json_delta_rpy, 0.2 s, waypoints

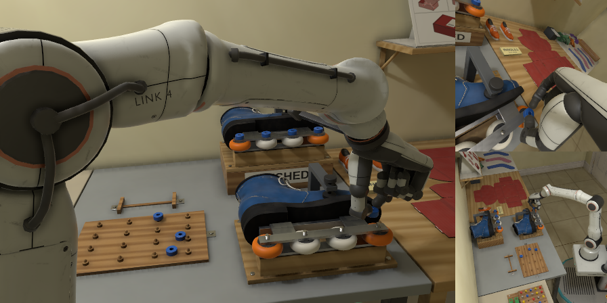R 546 -371 126, 0 0 -100, 74 -67 0, 8, tips 24 45 155, 26 83 157, 9 64 89, -15 61 80, -31 59 72. Base. Camera -110 -239 516, 90 20 -38, 19 -98 -5

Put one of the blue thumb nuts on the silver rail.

{"arm": {"position": {"x": 0.9, "y": -5.0, "z": -6.4}, "rotation": {"roll": -0.5, "pitch": -0.3, "yaw": -0.2}, "grip": 0.00, "thumb": {"thumb_x": 3.0, "thumb_y": 11.0, "thumb_z": -5.0}, "index": {"index_x": 1.5, "index_y": -10.3, "index_z": -5.3}, "middle": {"middle_x": 0.0, "middle_y": 0.0, "middle_z": -0.1}, "ring": {"ring_x": -0.4, "ring_y": 0.5, "ring_z": -0.4}, "little": {"little_x": 0.9, "little_y": -0.4, "little_z": 0.4}}}
